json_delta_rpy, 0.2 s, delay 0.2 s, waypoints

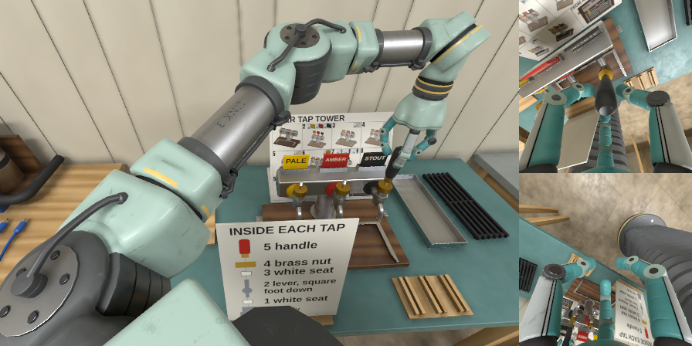R 396 -260 369, 0 0 -100, -79 62 0, 35, tips 0 -25 147, 22 13 147, -22 13 146. L 632 149 314, 0 0 -100, 75 -66 0, 37, tips 0 26 147, 23 -13 147, -22 -14 147. Base. Head 45 42. Camera 86 58 670, 52 53 -67, 71 -71 0

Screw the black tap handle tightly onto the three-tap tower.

{"right": {"position": {"x": 0.1, "y": 0.6, "z": 0.1}, "rotation": {"roll": -0.1, "pitch": 0.0, "yaw": 0.0}, "thumb": {"thumb_x": 0.0, "thumb_y": -0.1, "thumb_z": 0.0}, "index": {"index_x": 0.0, "index_y": 0.1, "index_z": 0.0}, "middle": {"middle_x": -0.4, "middle_y": 0.3, "middle_z": 0.2}}, "left": {"position": {"x": -0.1, "y": -0.2, "z": 0.5}, "rotation": {"roll": 0.1, "pitch": 0.0, "yaw": 58.4}, "thumb": {"thumb_x": 0.0, "thumb_y": -0.8, "thumb_z": -0.1}, "index": {"index_x": 0.6, "index_y": -0.7, "index_z": -0.1}, "middle": {"middle_x": -0.1, "middle_y": -0.1, "middle_z": 0.0}}}
